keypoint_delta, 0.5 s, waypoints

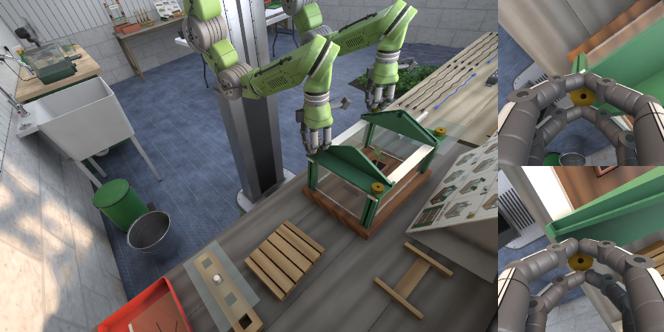R 120 450 527, 0 100 0, 20 0 -98, 0, tips 19 -9 146, 18 5 145, -18 10 146, -18 -3 144. L 360 454 708, 0 100 0, -2 0 -100, 0, tips 19 8 145, 18 -3 144, -18 -4 144, -18 5 145. Base. Camera 661, -11 68 73, 99 17 0

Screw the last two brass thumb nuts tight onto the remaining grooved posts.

R502501501495500514502501488t500495500i500510502m500504501r500482503 L502500500500501486500501514t499507503i500488503m500489502r500512501 B500500500
